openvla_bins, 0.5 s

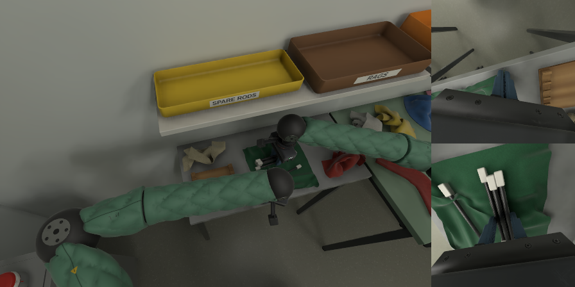R 243 61 816, 2 53 85, -31 -80 51, 31. L 176 202 730, 5 45 89, -96 -24 18, 2. Base. Camera 748, -3 -52 -85

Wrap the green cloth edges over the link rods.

128 127 126 128 128 128 70 128 128 128 128 128 128 0 128 128 128
